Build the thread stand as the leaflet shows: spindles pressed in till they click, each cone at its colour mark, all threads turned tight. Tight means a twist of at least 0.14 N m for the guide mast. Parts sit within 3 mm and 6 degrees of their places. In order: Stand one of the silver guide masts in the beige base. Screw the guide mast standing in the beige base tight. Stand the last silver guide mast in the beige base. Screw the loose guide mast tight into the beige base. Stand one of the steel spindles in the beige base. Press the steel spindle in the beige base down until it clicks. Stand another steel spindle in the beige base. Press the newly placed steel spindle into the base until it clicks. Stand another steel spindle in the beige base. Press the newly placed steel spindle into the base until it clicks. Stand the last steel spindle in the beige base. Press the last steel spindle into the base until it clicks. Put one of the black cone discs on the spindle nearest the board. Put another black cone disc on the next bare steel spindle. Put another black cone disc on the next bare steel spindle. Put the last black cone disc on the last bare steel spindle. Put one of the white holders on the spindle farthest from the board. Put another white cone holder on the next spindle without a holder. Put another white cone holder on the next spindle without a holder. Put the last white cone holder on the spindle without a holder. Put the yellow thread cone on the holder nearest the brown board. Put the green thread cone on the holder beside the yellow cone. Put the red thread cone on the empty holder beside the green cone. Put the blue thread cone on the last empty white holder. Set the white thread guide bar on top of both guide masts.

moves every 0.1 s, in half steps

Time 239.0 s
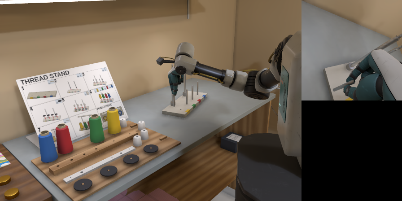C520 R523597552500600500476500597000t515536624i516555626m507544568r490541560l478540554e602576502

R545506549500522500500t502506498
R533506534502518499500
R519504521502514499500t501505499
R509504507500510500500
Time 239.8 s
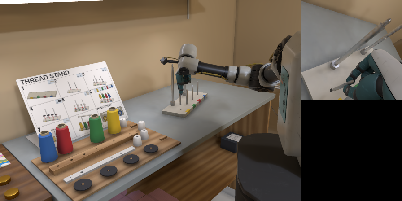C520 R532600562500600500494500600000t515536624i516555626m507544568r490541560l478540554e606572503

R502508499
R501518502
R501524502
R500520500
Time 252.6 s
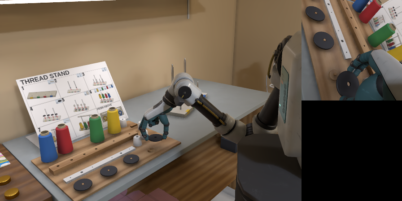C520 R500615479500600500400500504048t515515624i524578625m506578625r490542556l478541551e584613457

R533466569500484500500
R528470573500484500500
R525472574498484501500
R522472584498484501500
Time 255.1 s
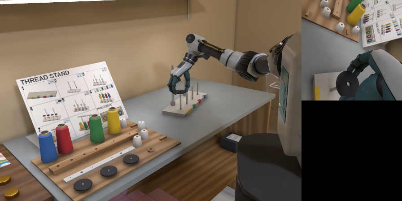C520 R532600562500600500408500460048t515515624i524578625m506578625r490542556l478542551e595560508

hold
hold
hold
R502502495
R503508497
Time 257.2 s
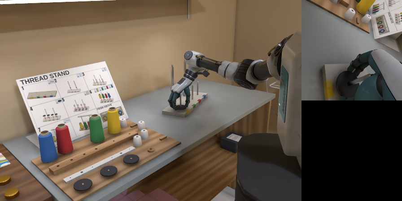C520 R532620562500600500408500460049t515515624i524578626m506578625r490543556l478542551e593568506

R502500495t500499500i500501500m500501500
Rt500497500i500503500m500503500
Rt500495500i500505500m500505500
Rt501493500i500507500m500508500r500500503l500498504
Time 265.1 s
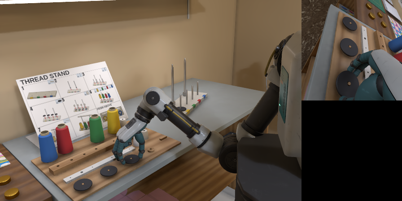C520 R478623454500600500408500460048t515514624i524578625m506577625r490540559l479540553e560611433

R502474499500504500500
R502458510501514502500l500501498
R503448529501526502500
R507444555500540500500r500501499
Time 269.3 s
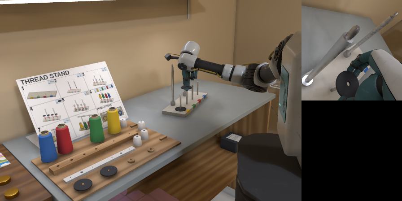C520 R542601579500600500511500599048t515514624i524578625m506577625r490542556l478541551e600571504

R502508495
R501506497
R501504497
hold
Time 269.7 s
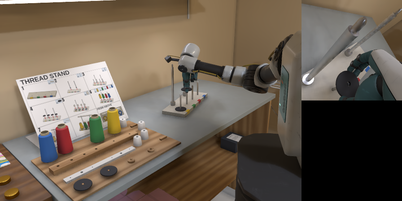C520 R542603579500600500511500599048t515514624i524578625m506577625r490542556l478541551e601572504

hold
hold
R501490497
R501482497t500515498r500501500
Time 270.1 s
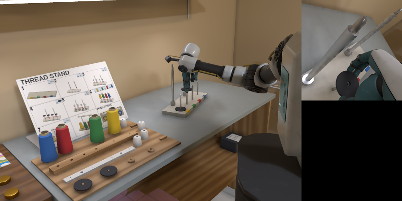C520 R542602579500600499511501599048t515514624i524578625m506577625r490542556l478541551e601572504

R501476497
R501478497
hold
hold
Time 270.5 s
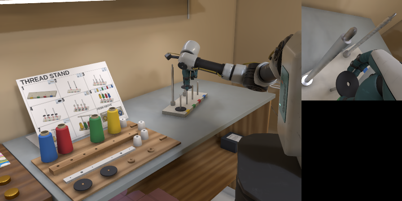C520 R542599579500600500511500599048t515514624i524578625m506577625r490543556l478541551e601571504

hold
R501502497
R500508496
R500510496
R501508497
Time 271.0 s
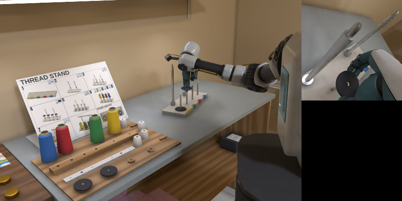C520 R542601579500600499511500599048t515514624i524578625m506577625r490543556l478541551e601572504

R501506497
R501506497
hold
hold
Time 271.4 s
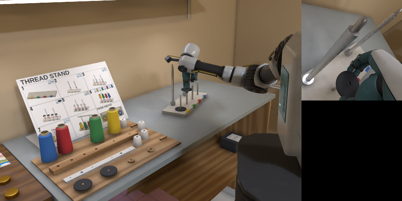C520 R542603579500600500511500599048t515514624i524578625m506577625r490543556l478541551e601572504

hold
R501512497
R501526497
R500548496
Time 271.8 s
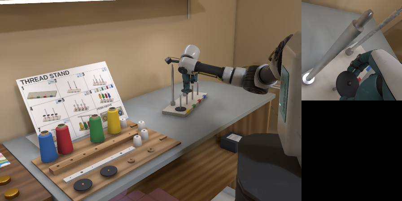C520 R542605579500600499511500599048t514514624i524578625m506577625r490543556l478541551e601573503

R500556496
R500558496
R500552496
R499538496
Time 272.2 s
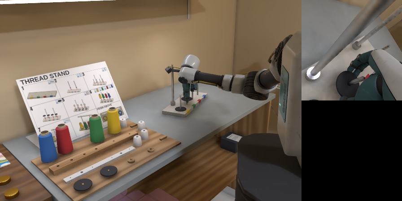C520 R542615579500600499511501599048t514514624i524578625m506577625r490543556l478541551e600579500

R500524496t502511499i500494500m500493499
Rt501504500i500498500m500498500
R500502496t500499500i500501500m500501500
Rt500497500i500503500m500503500
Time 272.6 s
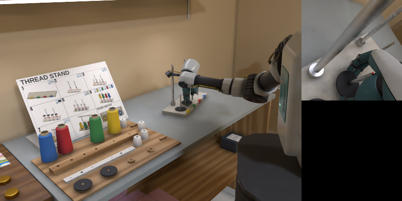C520 R542620579500600500511500599050t515514624i524579626m506578626r490543556l478541551e599581499

Rt500495500i500505500m500504500
Rt500493500i499507500m500508499r500499502l500500503
Rt500495500i499505500m500507499r500498506l500499503
Rt501498500i500502500m500503500r500499504l501498506
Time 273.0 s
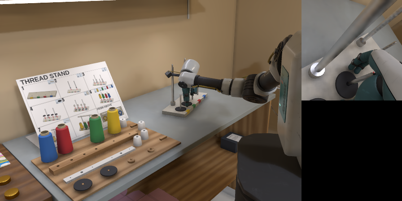C520 R541620579500600500511500599064t514507624i523586626m506587625r490542559l478541553e599581499

hold
Rm500499500r500500502l500500503
Rl500500502
Rr500500502l500500502
Rr500500502
Rr500500502
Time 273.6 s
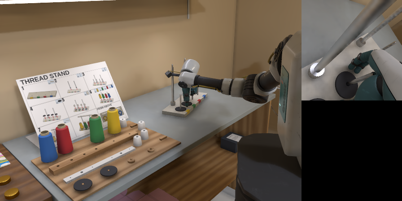C520 R542620579500600500511500599064t515507624i524586626m506586625r490541564l478539559e599581499

hold
R501492497r500499501
R501478497r500499501
R501458497
R501434497r500500501
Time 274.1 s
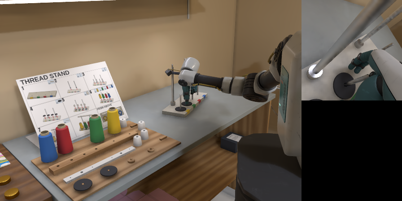C520 R542618579500600500511500599064t515507624i524586626m506586625r490540565l478539559e600579500

R501416497
R501412497
R500418496t500497500i500503500m500503500
R497436486500496500500
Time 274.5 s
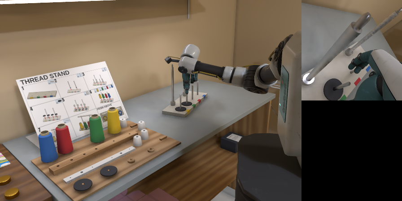C520 R542602579500600500511500599065t515507624i524587626m506587625r490540566l478539559e601572504

R492450473500492500500
R483466446500490500500
R473472418500490500500
R462482390500486500500
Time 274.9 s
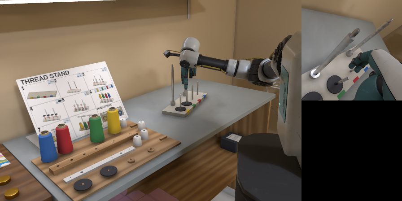C520 R538594570500600500505500600070t515505624i524589626m506589625r490540566l478539559e607566506

R452490377498484501500
R447502370498478501500
R443508370498472501500
R439512371500462500500
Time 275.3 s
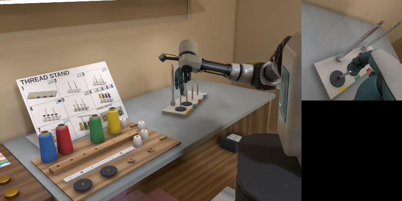C520 R529594546500600501491499600070t515504624i524589626m506589625r490540566l478539559e606573503

R434516373498454501500
R434518384497446499500
R435518392499442498500
R438516408500440500500
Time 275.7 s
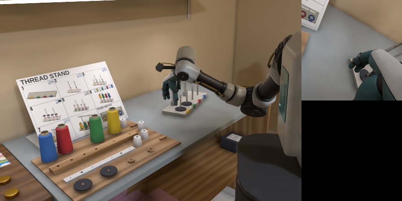C520 R516598524500600500458500591070t515504624i524589626m506589625r490540566l478539559e594593489

R443516419500438500500
R447512430500438500500
R448512432498438501500
R449510434498438501500
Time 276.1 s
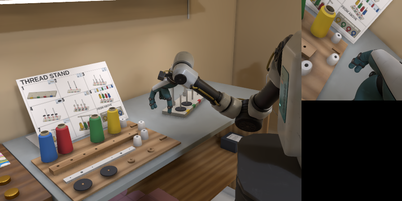C520 R506601509501600500425500566070t515504624i524589626m506589625r490540566l478539559e587601480

R447508435499438503500
R447506435501440502500
R445506431500440500500
R442504424500438500500
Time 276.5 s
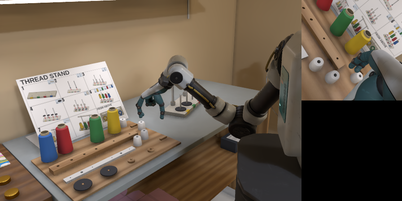C520 R495603497500600500405500530070t515504624i524589626m506589625r490540566l478539559e578604473

R440504418500438500500
R439504410500440500500
R436504401498440501500
R434504391498440501500
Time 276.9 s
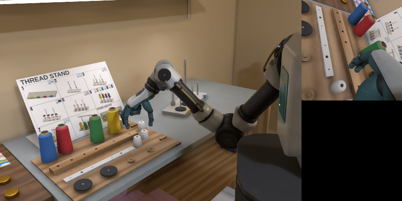C520 R483605480501600500401501489070t515504624i524589626m506589625r490540566l478539559e563605459

R433504382501438502500
R434508375501438502500
R437512376500440500500
R444516382500444500500
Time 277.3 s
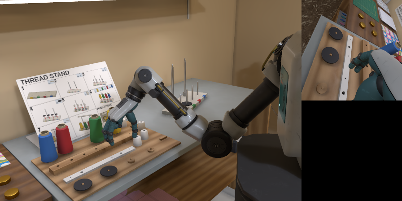C520 R470607457500600500414500449070t515504624i524589626m506589625r490540566l478539559e547602441

R448520394500446500500
R463522416501454502500
R474522439498462501500
R487518466498474501500
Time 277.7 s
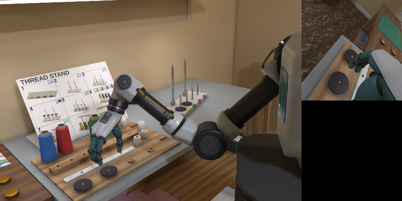C520 R461612439500600500435500424070t515504624i524589626m506589625r490540566l478539559e540596430

R494514485500484500500
R500506494501492502500
R500502496
hold
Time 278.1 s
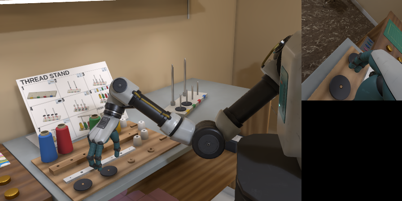C520 R460614438500600500441500419070t515504624i524589626m506589625r490540566l478539559e539595430

hold
R501496497
R501502497
R503514497
R504526499
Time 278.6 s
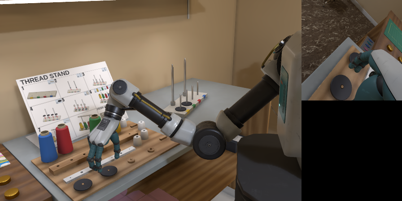C520 R460616437500600500441500420070t515504624i524589626m506589625r490540566l478539559e539596430

R502534499
R502534499t500503500m500499500
R501526497t500508500i500498500m500496500r500500499l501500499
R501512497t500502500i499500500m500499500r500499500l501500500
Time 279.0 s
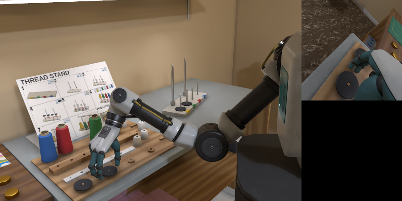C520 R460623438500600500441500420064t515509624i524588626m506587625r490540566l479539559e541598430

Rt500507500i500496500m500496500r500500499l500500499
Rt500498500i500498500m500499500r500500501l500500501
Rt500504500i500496500m500495500
Rt500504500i500496500m500495500
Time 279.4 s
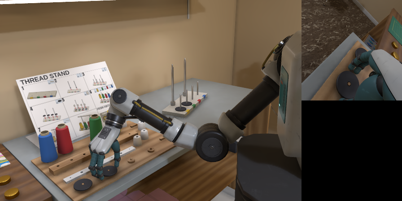C520 R460623437500600500441500420058t515511624i524585626m506584625r490540566l479539560e541598430

Rt500504500i500496500m500495500
Rt500504500i500496500m500495500
Rt500504500i500495500m500495500
Rt500499500i500495500m501500500
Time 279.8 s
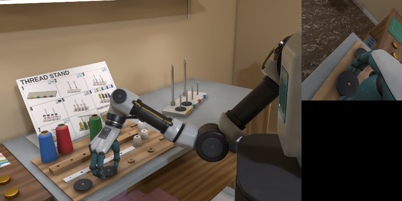C520 R460623437500600500441500420051t515514625i524580626m506579626r490540567l479539560e541598430

Ri500499500m500501500
Rt500506499i500499499m500497499r500500499l500500499
Rt501513499i500497500m500494499r500500497l500500497
Rt501516498i499494499m500492498
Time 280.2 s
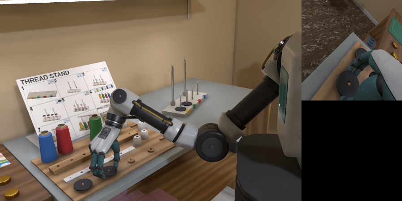C520 R460623437500600500441500420049t515515624i524580626m506579625r490540565l479540558e541598430

Ri499493499r500500497l501500497
Rt501514498i499492499m500491498r500500497
Rr500500497l501501498
Rm500492499r500500497l500500498
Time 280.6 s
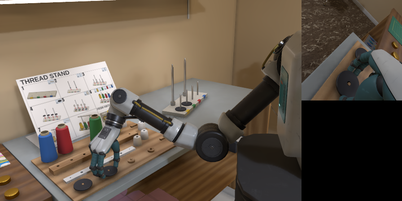C520 R460623437500600500441500420049t516515624i524579625m506578625r490540561l479540555e541598430

hold
Rt500515498r500501497l500500498
R502488499500502500500
R502472499500504500500
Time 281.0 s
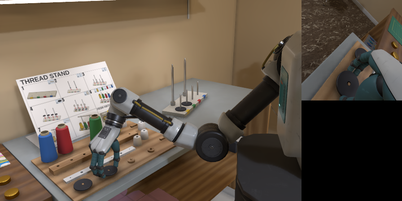C520 R461623437500600500440500420049t515515624i524579625m506578625r490541558l479540553e541598430

R505454513500512500500t501515498r500501498l500501498
R510440532500524500500
R522434562500536500500
R532432588500544500500r499501499l500501499
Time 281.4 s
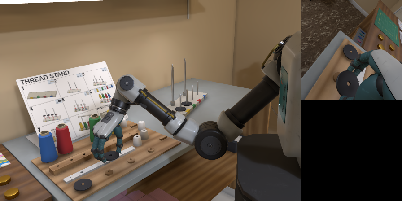C520 R463611446500600500427500432049t515515624i524579625m506578625r490541556l478541551e542598433

R543434606500548500500
R549436614500548500500
R553438615500548500500
R557440613501548497500
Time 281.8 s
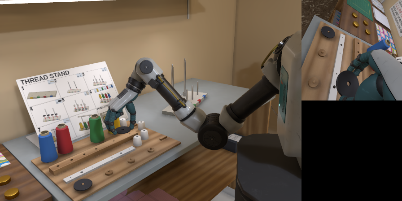C520 R472599469499600500409499459049t515515624i524579625m506578625r490542556l478542550e548599451

R559440612501548497500
R560438610500546500500
R559436608500546500500
R562434609500548500500
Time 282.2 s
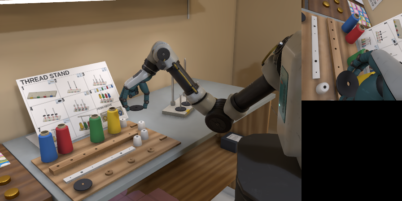C520 R484588491500600500400500490049t515515624i524579625m506578625r490542556l478542550e559596473

R560432605500546500500
R560430605500546500500
R560430603502546499500
R560430603502548499500
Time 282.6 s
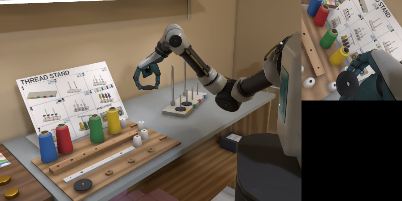C520 R496575512500600500402500522049t515515624i524579625m506578625r490542556l478542550e573584492

R560430603500546500500
R561432607500546500500
R562436609502546499500
R564442608502548499500
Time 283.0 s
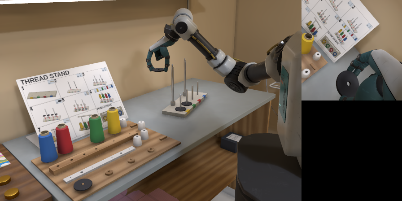C520 R506564531500600500412500548049t515515624i524579625m506578625r490542556l478542550e584570504

R567450611502548499500
R568462613501548502500
R571478616501548502500
R575496615502548499500
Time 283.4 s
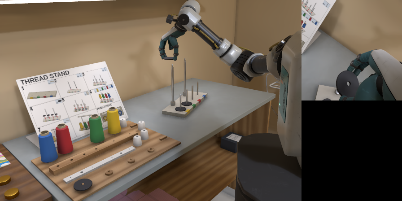C520 R521557557499600499435500576049t515515624i524579625m506578625r490542556l478542550e591560508

R575516610502546499500
R574536607502544499500
R571552599502542499500
R566568588502538499500
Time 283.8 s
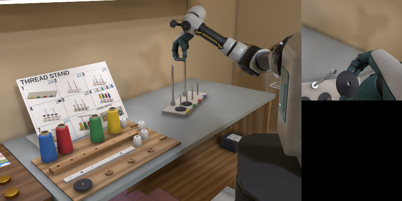C520 R535564578500600499460501592049t515515624i524579625m506578625r490542556l478542550e598556510

R563582579502534499500
R561594569502532499500
R556598560502530499500
R546594546502526499500
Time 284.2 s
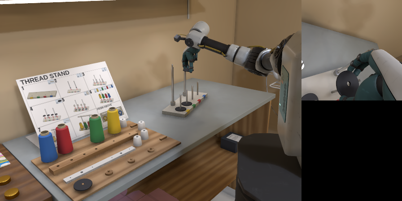C520 R546582592500600500481500598049t515515624i524579625m506578625r490542556l478542550e604556509

R535588534502520499500
R525578520502518499500
R517562511502514499500
R510542503500510500500
